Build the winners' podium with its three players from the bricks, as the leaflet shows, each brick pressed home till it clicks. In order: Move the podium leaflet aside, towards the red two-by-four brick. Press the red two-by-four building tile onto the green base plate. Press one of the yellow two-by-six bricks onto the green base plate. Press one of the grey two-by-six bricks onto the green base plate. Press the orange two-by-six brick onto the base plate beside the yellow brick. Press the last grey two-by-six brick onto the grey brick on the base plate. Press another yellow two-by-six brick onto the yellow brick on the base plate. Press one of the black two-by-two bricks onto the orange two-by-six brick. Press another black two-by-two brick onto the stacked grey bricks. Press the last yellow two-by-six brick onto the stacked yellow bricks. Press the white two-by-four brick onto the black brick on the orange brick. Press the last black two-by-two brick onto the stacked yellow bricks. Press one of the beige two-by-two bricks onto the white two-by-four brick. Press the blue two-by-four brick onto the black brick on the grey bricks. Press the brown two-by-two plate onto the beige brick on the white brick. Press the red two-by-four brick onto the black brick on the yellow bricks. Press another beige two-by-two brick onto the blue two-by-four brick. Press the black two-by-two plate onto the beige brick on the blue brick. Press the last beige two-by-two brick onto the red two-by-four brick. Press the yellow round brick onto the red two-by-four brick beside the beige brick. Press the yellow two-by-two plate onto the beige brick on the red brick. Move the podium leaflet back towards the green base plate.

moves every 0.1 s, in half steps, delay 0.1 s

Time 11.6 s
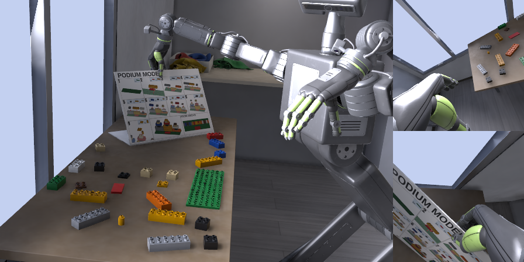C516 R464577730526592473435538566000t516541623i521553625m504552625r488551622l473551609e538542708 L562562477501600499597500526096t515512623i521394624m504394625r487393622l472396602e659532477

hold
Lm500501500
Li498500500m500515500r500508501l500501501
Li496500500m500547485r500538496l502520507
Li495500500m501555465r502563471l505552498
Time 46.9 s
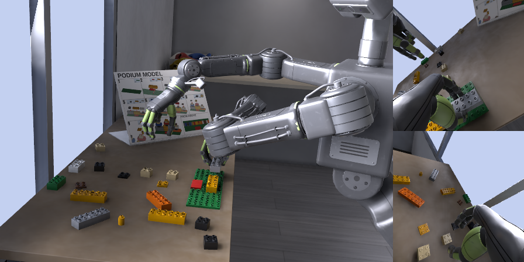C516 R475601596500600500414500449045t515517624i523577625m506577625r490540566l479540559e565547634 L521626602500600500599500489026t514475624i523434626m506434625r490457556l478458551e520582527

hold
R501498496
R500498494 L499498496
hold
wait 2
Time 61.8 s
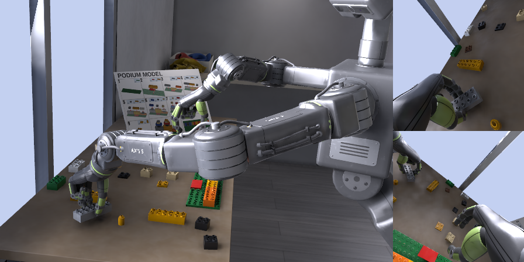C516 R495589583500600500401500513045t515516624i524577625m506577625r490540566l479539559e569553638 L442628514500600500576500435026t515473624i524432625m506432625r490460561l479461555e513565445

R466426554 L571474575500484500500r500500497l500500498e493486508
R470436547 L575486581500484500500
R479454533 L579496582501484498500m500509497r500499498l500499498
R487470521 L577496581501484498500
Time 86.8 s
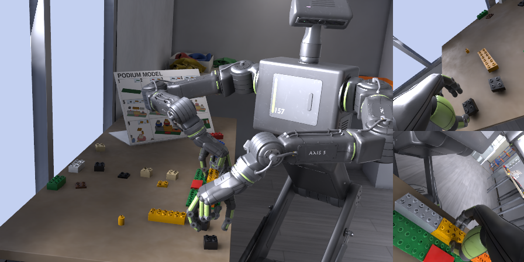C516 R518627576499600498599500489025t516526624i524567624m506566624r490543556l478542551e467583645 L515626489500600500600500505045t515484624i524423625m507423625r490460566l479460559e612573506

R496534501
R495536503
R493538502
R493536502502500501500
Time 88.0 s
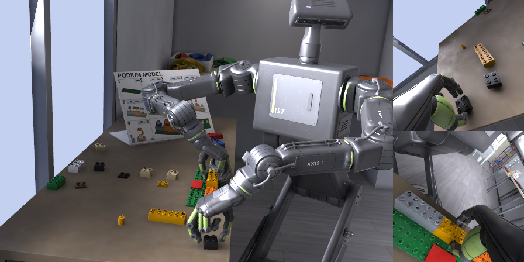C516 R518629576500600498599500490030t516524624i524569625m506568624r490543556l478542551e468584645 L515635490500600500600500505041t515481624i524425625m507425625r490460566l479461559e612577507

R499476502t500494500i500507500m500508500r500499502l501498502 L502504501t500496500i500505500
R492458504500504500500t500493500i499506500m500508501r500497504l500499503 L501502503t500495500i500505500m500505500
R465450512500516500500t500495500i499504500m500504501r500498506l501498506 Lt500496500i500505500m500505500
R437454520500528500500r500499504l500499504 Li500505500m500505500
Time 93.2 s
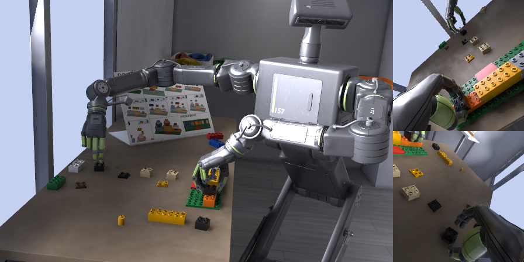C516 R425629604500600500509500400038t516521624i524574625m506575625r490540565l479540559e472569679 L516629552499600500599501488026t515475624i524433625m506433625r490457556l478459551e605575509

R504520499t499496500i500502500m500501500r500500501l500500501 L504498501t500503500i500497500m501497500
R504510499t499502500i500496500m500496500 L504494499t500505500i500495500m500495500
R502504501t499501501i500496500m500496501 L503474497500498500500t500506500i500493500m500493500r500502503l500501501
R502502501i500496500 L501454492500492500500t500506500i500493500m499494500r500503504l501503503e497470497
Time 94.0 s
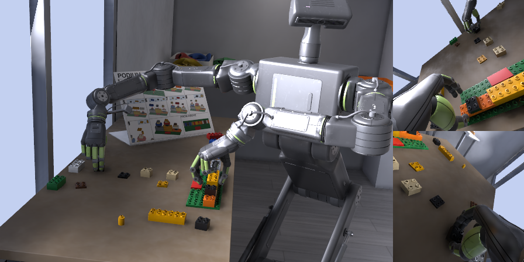C516 R425634604500600500509500400029t515523624i524568625m506568626r490540566l478539560e472570678 L514620544500600500599500512045t515483624i524423625m507424625r490460562l479461556e605569508

Rt502518496i499495499m500495498r500500497l501500497 L483502440500442500500r500500502
R504494501t502521494i499491498m500492497 L480504445498442499500m500499501r500500502l500500502
R510478501500498500500m500491497r500500497 L473506452498440499500r500500502l500500502
R521460498500492500500i499489497m499489496r500500497l501500498 L465506457500440500500e445498527
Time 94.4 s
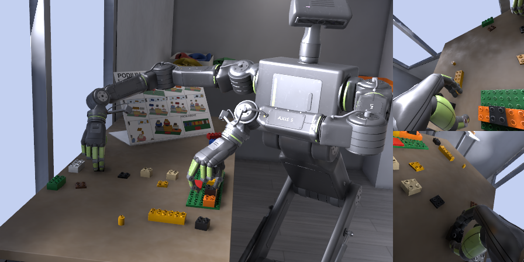C516 R425633604500600500509500400027t515527624i524569625m506569625r490540563l479539557e472570679 L510621532500600500585500553045t515484624i524423625m507423625r490460565l479461558e599570511

R553458498500478500500t501518495l500500498 L457504463500442500500
R585466498500466500500r500500497l500500498 L452504468498442499500
R601476499500458500500m500490497r500500497l500500498 L447506475497442501500
R606482498500456500500 L444506478497442501500
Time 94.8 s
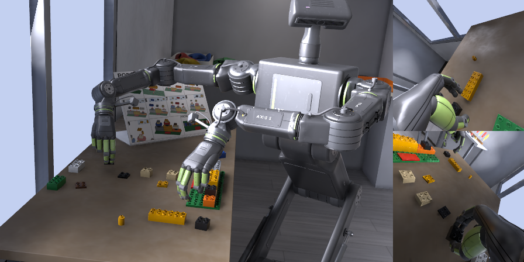C516 R438626603499600500527500404026t515527624i524568625m506568625r490540560l479540555e474566684 L500622524501600500554500584046t515484624i524423625m507423626r490460566l478461559e584571520

R608484497501456498500r500501497l500501498 L445508480500448500500
R610486497499456497500 L452510485500456500500
R610486497499456497500 L468512490499468502500
R610484497501456498500r500501499l500501499 L483512495497480501500
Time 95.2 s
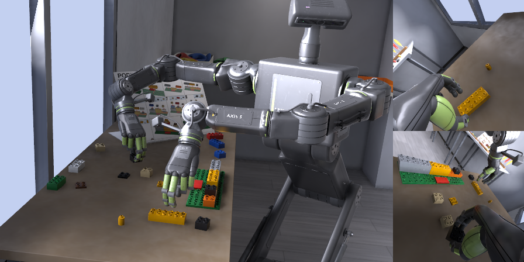C516 R460624603499600500557500418026t515527624i524568625m506568625r490541557l478540552e476563687 L489625520501600500520499598046t515484624i524423625m507423626r490460566l478461559e570572534

R608484497501454498500 L494508498
R607484494498454499500 L500502500
R608484497498456499500r499501499l500501499
R608486497501456498500
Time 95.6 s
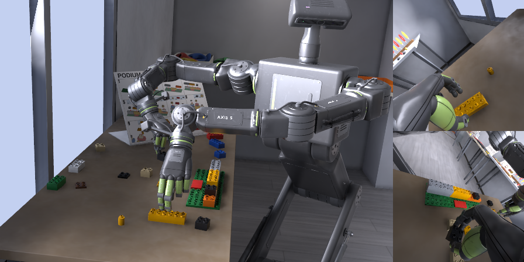C516 R483621602499600500581501441026t515527624i524568625m506568625r490542557l478541551e475565685 L488626519500600500514500599046t515484624i524423625m507423626r490460566l478461559e568572537

R606486496501456498500e481516467
R606486496501458498500
R599486498500460500500
R589492499500464500500
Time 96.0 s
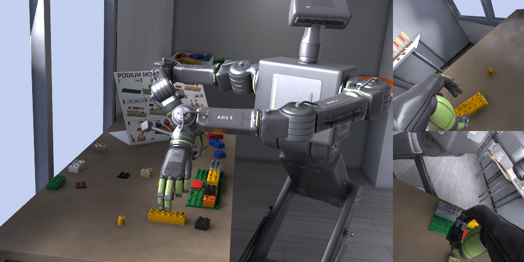C516 R506618601500600500595501469026t515527624i524568625m506568625r490542556l478542551e471569676 L488626519500600499515501599046t515484624i524423625m507423626r490460566l478461559e568572537

R570496499501472498500
R551502499501480498500
R529506501500488500500
R515506500
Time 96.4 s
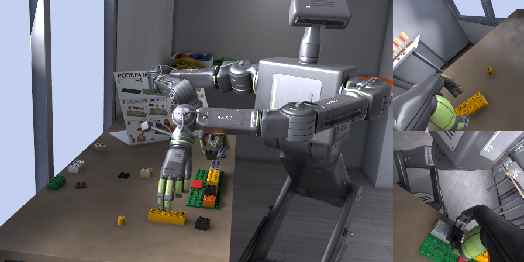C516 R519618601500600501599500488026t515527624i524568625m506568625r490542556l478542551e469574668 L488626519500600499515501599046t515484624i524423625m507423626r490460566l478461559e568572537

R506504500499498497500
R504502499
R504500501500500500500
hold
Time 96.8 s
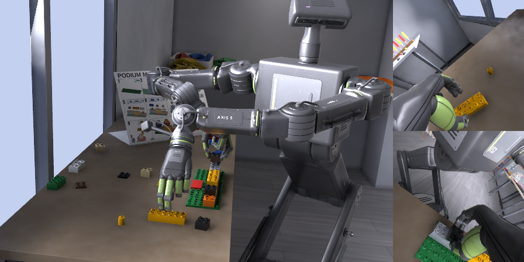C516 R520620601500600500599500490026t515527624i524568625m506568625r490542556l478542551e469574668 L487626519500600499515501599046t515484624i524423625m507423626r490460566l478461559e568572537

hold
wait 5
R503504499500502500500
R501508496
R501510498500502500500
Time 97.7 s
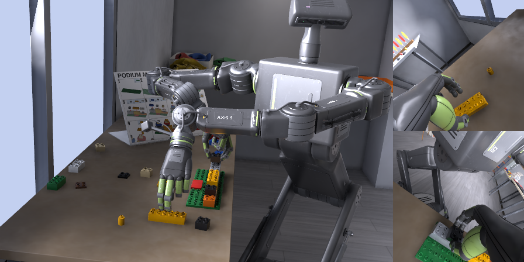C516 R520620601500600500599500489026t515527624i524568625m506568625r490542556l478542551e469574668 L488626519500600499515501599046t515484624i524423625m507423626r490460566l478461559e568572537

R503508499
R502506501
R502504501
R502502501
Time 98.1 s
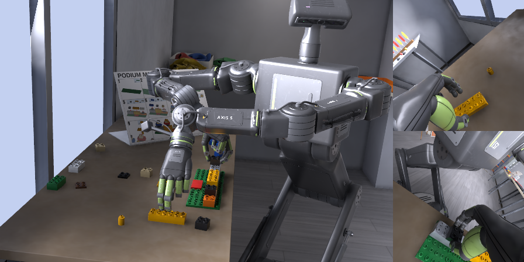C516 R520622600500600500599500488026t515527624i524568625m506568625r490542556l478542551e469575668 L488626519500600499515501599046t515484624i524423625m507423626r490460566l478461559e568572537

hold
hold
R504500499
hold
R504500499
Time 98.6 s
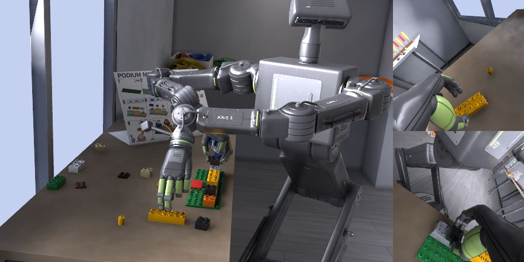C516 R520622600500600500599500488026t515526624i524568625m506568625r490542556l478542551e469575668 L487626519500600499515501599046t515484624i524423625m507423626r490460566l478461559e568572537

R504500499
R504502499
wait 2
Rt502522493i499489497m499489496r500501500
R504500499t502524493i498488497m499488496
hold
R504502501t502524492
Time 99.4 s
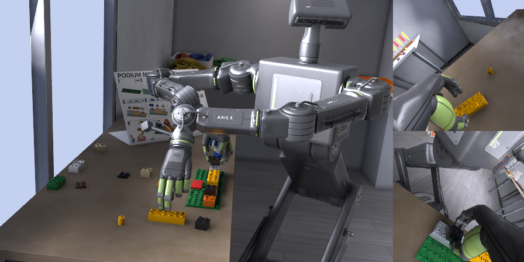C516 R520623600500600500599500488026t515526624i523567625m506567625r490543556l478542551e469575668 L488626519500600499515501599046t515484624i524423625m507423626r490460566l478461559e568572537

R504506501
R504510501t502525492
R504518501
R504524501
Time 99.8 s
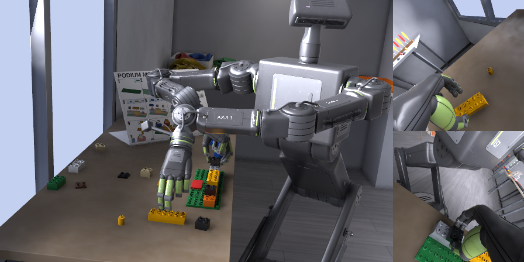C516 R520624600500600500599500488026t514526624i523567625m506567625r490543556l478542551e469576668 L488626519500600499515501599046t515484624i524423625m507423626r490460566l478461559e568572537

R502520501
hold
R502516501
hold
L502500501t500499500m499501499
R502510501t503523493i499491498m500490497 L499514502t501495500i499502500m499503499
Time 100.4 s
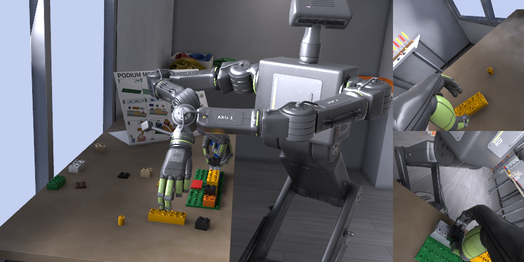C516 R520624600500600500599500488026t514526624i523567625m506567624r490543556l478542551e469576668 L488626520500600499515501599045t515483624i524423625m507423625r490460566l478461559e568572537

R502502501t502517496i500493499m500493498 L499528502502498501500t500500501i500500501m500501500
R502500501t501506499i500498499m500497499 L499534502t501494500i499503500m500503500
R502500501t500499500i500501500m500501500 L502530501t500501500i500501500m500500501
Rt500497500i499503500m500502500 L504520501
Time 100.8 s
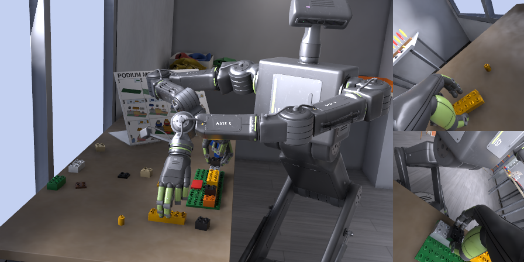C516 R520624600500600500599500488028t515525624i523568625m506568625r490543556l478542551e469576668 L487633520500600500514500599039t515479624i523425625m506426625r490460566l478461559e568576539

R503496499t500495500i500504500m500504500 L502510501t500496500i500504500m500505500
R495476494500506500500t500493500i500507500m500507500r500498504l501498503 Lt500496500
R485456487500516500500r500499503l500499502 L504500501t500496500i500504500m500506499
R464452469500534500500i500504500m500505500r500498507l500499504 L504498501t500496500i500504500m500505500
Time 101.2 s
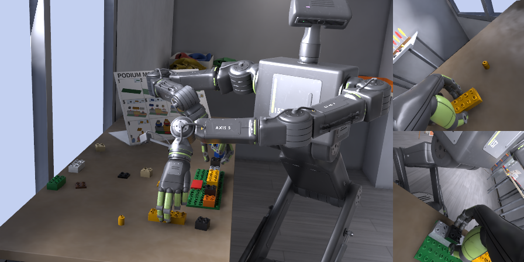C516 R519620599501600500599499483041t514518624i523575625m506575625r490541559l478541553e469574668 L487635520500600500514500599032t515477624i523429625m506430625r490460566l478461559e568577539

R443456456500550500500l500499502 Li500504500m500505500
R432460464500558500500r500500504l501498504 Lt500501500i500504500m501500500
R431464480499560502500r500500502l501498503 Li500505500m500499500
R431464493501560503500r500500502l501499503 Lt500495499i500501500m500503499
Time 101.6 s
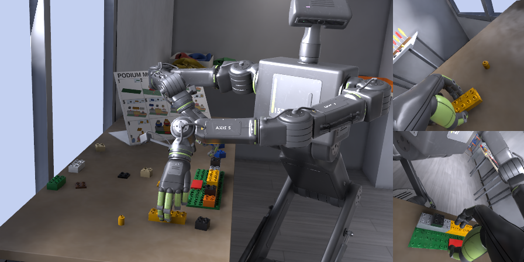C516 R505611592501600500584499445044t514517624i523576625m506577625r490541564l478539557e470569675 L487635520500600500514500599030t515478624i524433625m507432625r490460566l478461559e568577539

R429464498501562503500t501500500 L503494503500502500500t501486497i500503499m499507498r500500498l501499498
R430464503499562502500r500500502l500500502 L505478506500506500500t502479495i499506498m500510497r500500497
R429464507499562502500 L508460515500512500500i499508498l501500497e509474478
R430464509500560500500 L514456540500528500500r500500497l500500498
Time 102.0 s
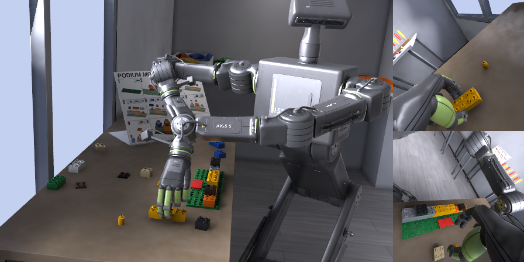C516 R489604592500600500551500414044t515517624i523576625m506577625r490541566l478539559e475562685 L488631522500600500519500598027t516474624i524433625m507433625r490460563l479460557e569575537

R429464511500560500500 L522462568500544500500m499510496r500500497l500500498
R429466511501562503500 L526470582500554500500l500500498
R429464513501562503500 L526476584500558500500r500500497l501499498
R431464514499560502500 L524478583500558500500
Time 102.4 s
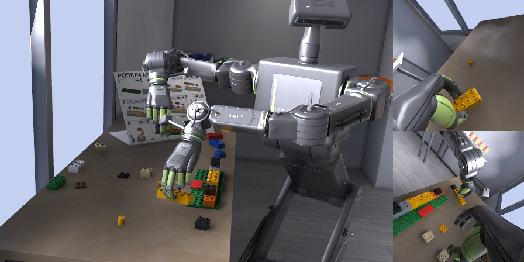C516 R473596595500600500507500400044t515517624i523576625m506577625r490541566l478539559e479558692 L492625537500600499553501585026t516475624i524433625m506433625r490460560l479460554e576572528

R433466514499558502500 L526478584502558501500t501482495r500499497l500499498e522488476
R441470513500550500500 L528478582502558501500e519484479
R453474508500540500500 L531478581501556498500
R464480507501532503500 L534480578501556498500r499499498l500499498
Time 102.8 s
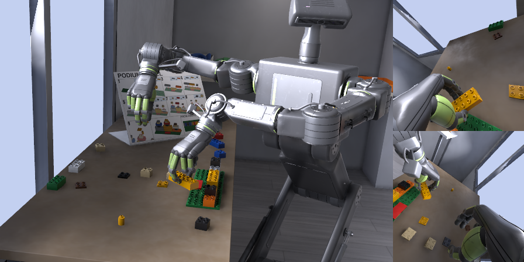C516 R460590598501600499470500404044t515517624i523576625m506577625r490541566l478539559e480557693 L497620555500600499583500556026t515475624i524433625m506433625r490459558l479459553e580570523

R473486506501526503500 L539478575502558501500
R486490504 L550478568502558501500
R497494501500504500500 L558480562500556500500i499509498r500498499e526486477
L568486551500552500500
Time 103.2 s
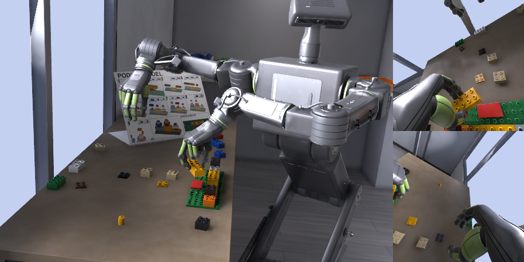C516 R456588599500600500459500409044t515517624i523576625m506577625r490541566l478539559e480557693 L507616570500600499599500516026t515475624i524433625m506433625r490458556l478458551e585568519

L572496538501546498500
L556512522503532499500
L534524513503518499500
L515524505500508500500
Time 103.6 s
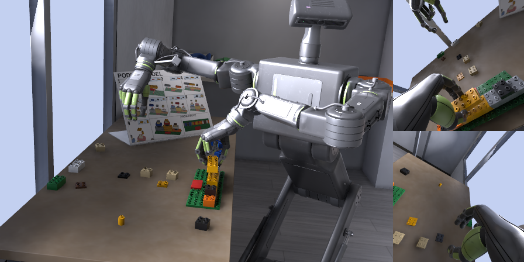C516 R456588599500600500459500409044t515517624i523576625m506577625r490541566l478539559e480557693 L518618576500600500600500491026t515475624i524433625m506433625r490457555l478458551e592570514

L506514502500504500500
L502506501
L503502499
hold
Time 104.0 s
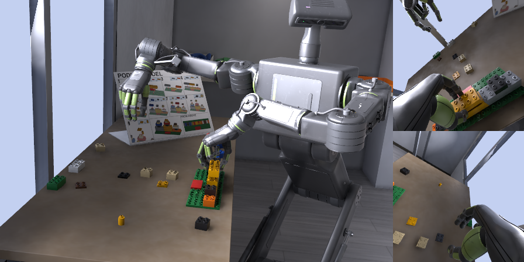C516 R456588599500600500459500409044t515517624i523576625m506577625r490541566l478539559e480557693 L519621576500600500599500489026t515475624i524433625m506433625r490457555l478458551e592571514

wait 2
L500502500502502501500
L497506501503504503500
L500508500503504503500
L502506501
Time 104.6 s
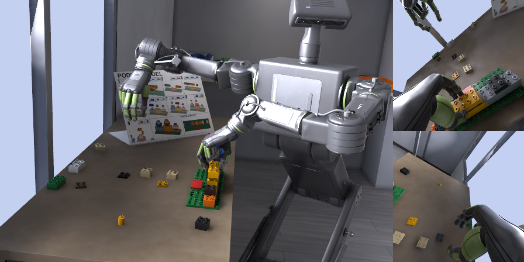C516 R456588599500600500459500409044t515517624i523576625m506577625r490541566l478539559e480557693 L518622577499600502599501487026t515475624i524433625m506433625r490457555l478458551e593573514

L502506501
L502504501
L502502501
hold
